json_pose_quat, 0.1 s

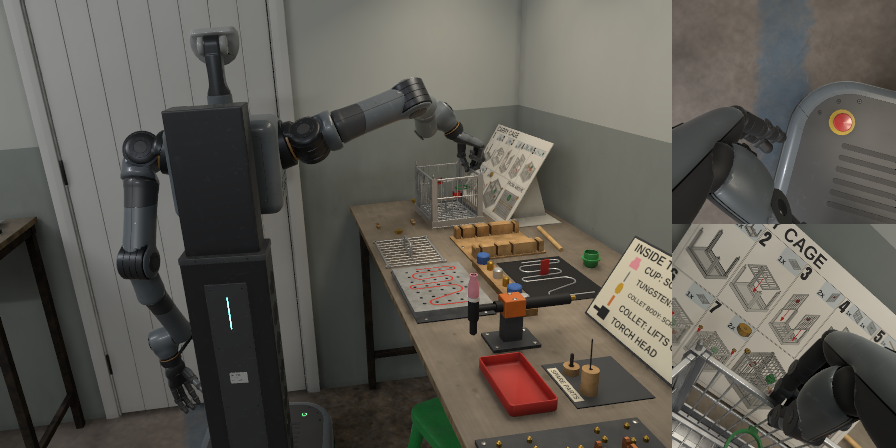R 446 -733 989, 2 -2 -100, 14 -99 3, 0, tips 17 37 124, 24 53 125, 6 54 124, -14 43 57. L 70 200 399, -40 -65 -65, -47 -47 75, 96, tips 17 13 122, 29 -106 123, 6 -107 125, -18 -107 121. Base. Camera -1381 -318 1440, 95 3 -32, 1 -100 -7
{"right": {"position": [0.446, -0.733, 0.989], "rotation": [0.012, 0.997, 0.073, 0.009], "gripper": 0.000, "thumb": [0.017, 0.037, 0.124], "index": [0.024, 0.053, 0.125], "middle": [0.006, 0.054, 0.124], "ring": [-0.014, 0.043, 0.057]}, "left": {"position": [0.070, 0.200, 0.399], "rotation": [0.409, 0.853, -0.312, -0.083], "gripper": 0.096, "thumb": [0.017, 0.013, 0.122], "index": [0.029, -0.106, 0.123], "middle": [0.006, -0.107, 0.125], "ring": [-0.018, -0.107, 0.121]}, "base": [0.000, 0.000, 0.000]}

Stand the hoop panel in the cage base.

{"right": {"position": [0.446, -0.734, 0.990], "gripper": 0.001, "thumb": [0.017, 0.036, 0.124], "index": [0.024, 0.054, 0.125], "middle": [0.006, 0.055, 0.124], "ring": [-0.013, 0.043, 0.057]}}
